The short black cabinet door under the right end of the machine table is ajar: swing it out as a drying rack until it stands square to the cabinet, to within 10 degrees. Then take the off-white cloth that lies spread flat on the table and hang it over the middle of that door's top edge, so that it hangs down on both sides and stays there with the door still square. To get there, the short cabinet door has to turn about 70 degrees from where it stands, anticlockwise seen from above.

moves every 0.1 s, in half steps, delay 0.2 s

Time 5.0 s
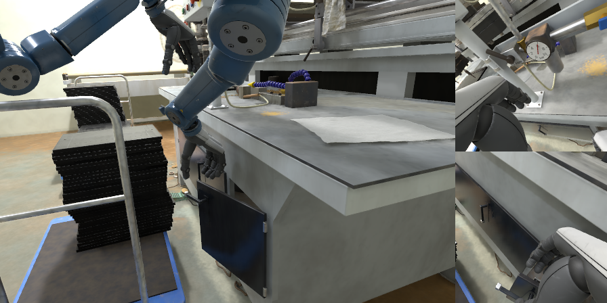C517 R469590485473596509572514568064t521524676i530609678m506609678r482611673l461613655e509479367 L460501509500600499443499418137t521515675i530352677m506351678r482350673l460353646e358494437

hold
R500514500
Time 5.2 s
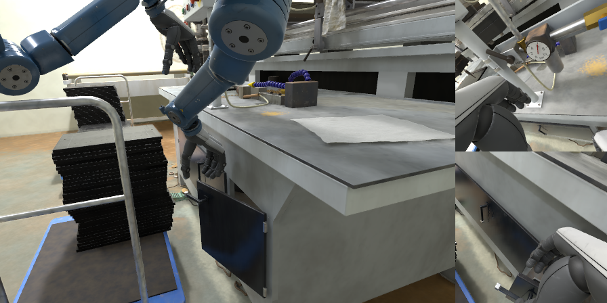C517 R469590485473596509572514568064t521524676i530609678m506609678r482611673l461613655e509479367 L460501509500600499443499418137t521515675i530352677m506351678r482350673l460353646e358494437

R502532500
R502544498
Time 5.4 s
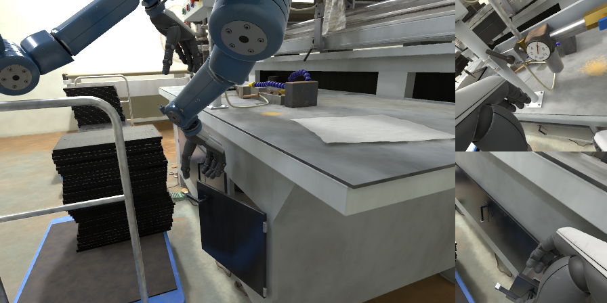C517 R469591486473596509572514568064t521524676i530609678m506609678r482611673l461613655e508479367 L460501509500600499443499418137t521515675i530352677m506351678r482350673l460353646e358494437

R498544496
R489534485
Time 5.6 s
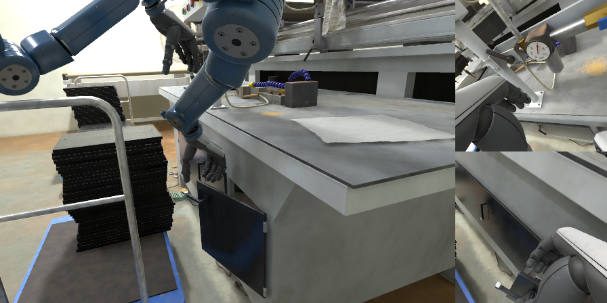C517 R470596486473596509572514568064t521524676i530609678m506609678r482611673l461613655e504481367 L460501509499600499443499418137t521515675i530352677m506351678r482350673l460353646e358494437

R483518479502500500500
R486504473502494500500
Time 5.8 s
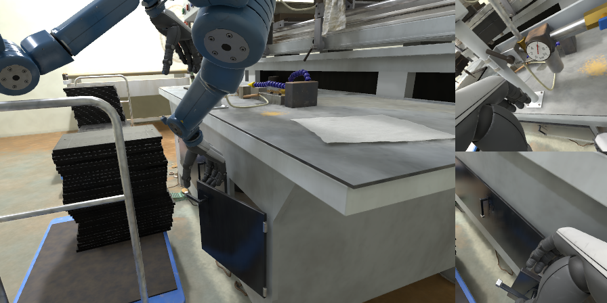C517 R468601485472596509572515568064t521524676i530609678m506609678r482611673l461613655e502483367 L460501509499600499443499418137t521515675i530352677m506351678r482350673l460353646e358494437

R488500465500488500500
R490500457500482500500
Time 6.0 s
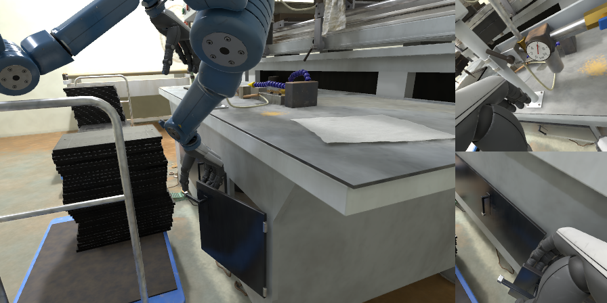C517 R467601482472596509570514570064t521524676i530610678m506609678r482611673l461613655e503484366 L460501509500600499443499418137t521515675i530352677m506351678r482350673l460353646e358494437

R487498449500478502500
R488498439498476502500
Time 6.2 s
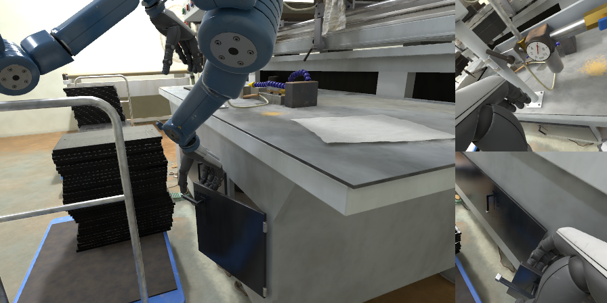C517 R466602478472596507566513574064t521524676i530610678m506609678r482611673l461613655e507484363 L460501509500600499443499418137t521515675i530352677m506351678r482350673l460353646e358494437

R488498435498474502500
R492498435498472502500
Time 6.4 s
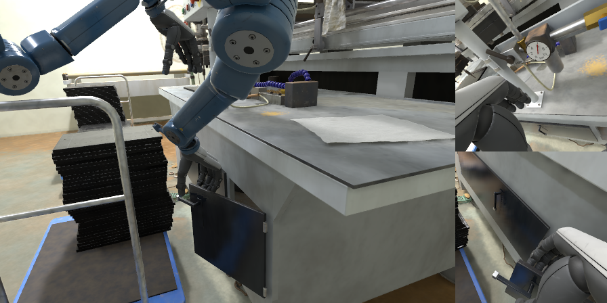C517 R464601472472596505559514579065t521524676i530610678m506609678r482611673l461613655e513484360 L460501509500600499443499418137t521515675i530352677m506351678r482350673l460353646e358494437

R494500436498470502500
R496500436498470502500i500498500
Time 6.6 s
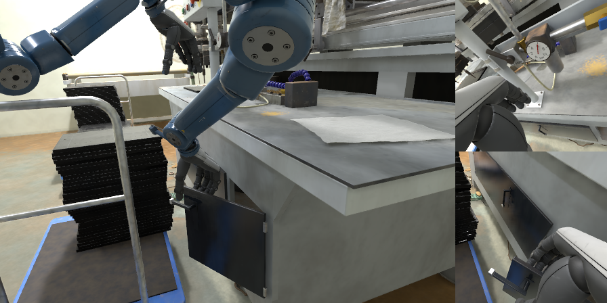C517 R463601465472596502551514585065t521524676i530610678m506609678r482611673l461613655e518483356 L460501509500600499443499418137t521515675i530352677m506351678r482350673l460353646e358494437

R498498436498472502500
R500498436498472500500
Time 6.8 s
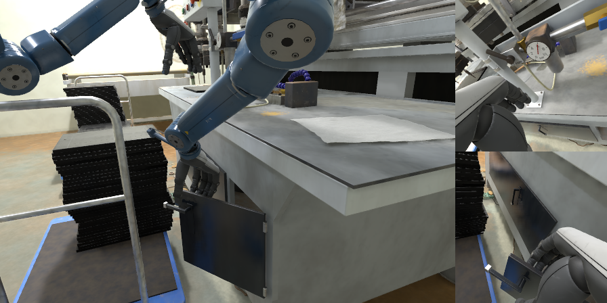C517 R462602458472596498541514590065t521524676i530610678m506609678r482611673l461613655e523482353 L460501509500600499443499418137t521515675i530352677m506351678r482350673l460353646e358494437

R502500436496470500500
R504498438496470500500
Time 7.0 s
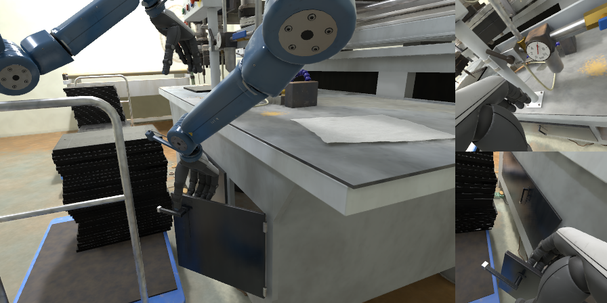C517 R462602451473596495532514594064t521524676i530610678m506609678r482611673l461613655e528480350 L460501509500600499443499418137t521515675i530352677m506351678r482350673l460353646e358494437

R508498440498472500500
R508500438498472500500i500498499
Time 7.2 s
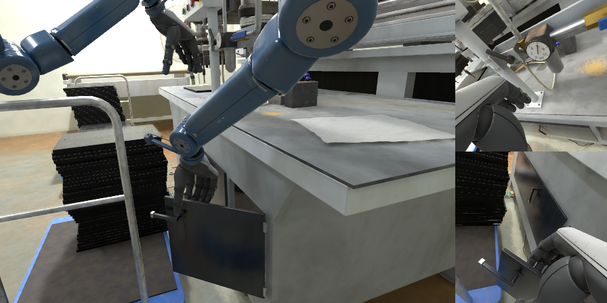C517 R462602445474596491521514597064t521524676i530610678m506609678r482611673l461613655e532477349 L460501509500600499443499418137t521515675i530352677m506351678r482350673l460353646e358494437

R510498440496472500500
R512498441496472500500
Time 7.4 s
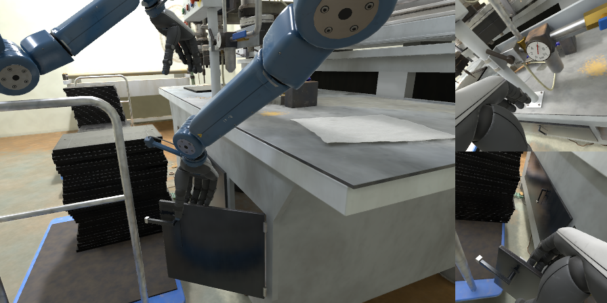C517 R463602438476596489511514598064t521524676i530610678m506609678r482611673l461613655e536475347 L460501509500600499443499418137t521515675i530352677m506351678r482350673l460353646e358494437

R513498443498472500500
R515500441498472500500e526466502
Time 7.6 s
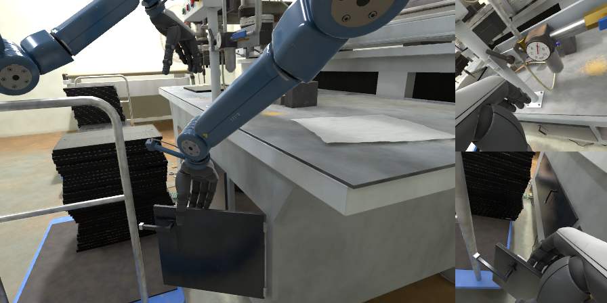C517 R464602432478596486501515599064t521524676i530609678m506609678r482611673l461613655e540472346 L460501509500600499443499418137t521515675i530352677m506351678r482350673l460353646e358494437

R517498443496472498500i500498500e524476493
R519498441496472498500e523482485
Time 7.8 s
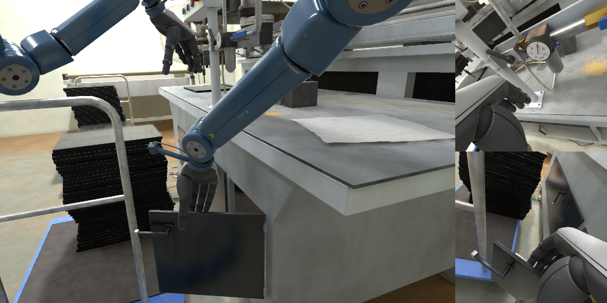C517 R466602426480596483490515598064t521524676i530610677m506609678r482611673l461613655e543469345 L460501509500600499443499418137t521515675i530352677m506351678r482350673l460353646e358494437

R519498443498472498500e523478491
R521498443498472498500e520476495
